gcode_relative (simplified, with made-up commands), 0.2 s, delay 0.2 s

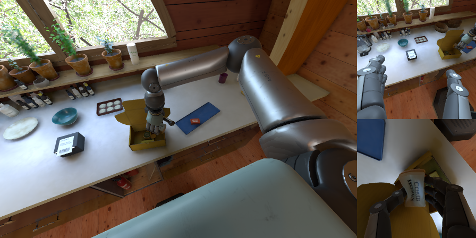R 521 -59 117, 18 4 -98, -69 72 -9, 33, tips 0 -27 145, 23 24 146, 0 24 146, -23 25 146. L 241 472 427, 82 -24 -52, -33 -94 -9, 126, tips 0 76 145, 23 -74 147, 0 -74 147, -23 -74 147. Base. Head -21 51. Camera 123 -26 658, 58 -23 -78, -36 -93 0

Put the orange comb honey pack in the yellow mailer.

T1 G91 G1 X7.9 Y20.5 Z-2.6 A0.4 B4.4 C-3.2 S18.1
T2 G91 G1 X0.0 Y0.3 Z-0.1
